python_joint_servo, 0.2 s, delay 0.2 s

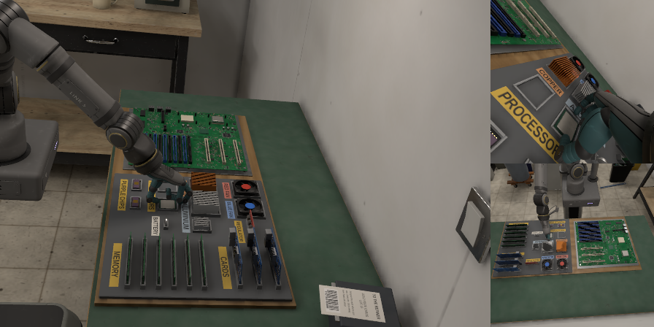R joints 76 32 50 114 -12 13 -28, 471 -190 20, -1 -2 -100, 100 2 -2, 25, tips 13 13 91, 13 66 92, 5 36 57. Torso joints 544. Base. Camera 411 -1322 798, 17 85 -49, 98 -12 13
arm.servo_j([1.332, 0.561, 0.867, 1.998, -0.215, 0.233, -0.496])
arm.gripper.move(0.025)
arm.move_thumb(0.013, 0.013, 0.091)
arm.move_index(0.013, 0.066, 0.092)
arm.move_middle(0.005, 0.036, 0.057)
torso.move(0.544)
base.move(0.000, 0.000, 0.000)

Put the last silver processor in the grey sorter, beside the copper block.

arm.servo_j([1.363, 0.512, 0.919, 1.996, -0.185, 0.279, -0.489])
arm.gripper.move(0.024)
arm.move_thumb(0.013, 0.014, 0.090)
arm.move_index(0.013, 0.065, 0.092)
arm.move_middle(0.005, 0.036, 0.062)
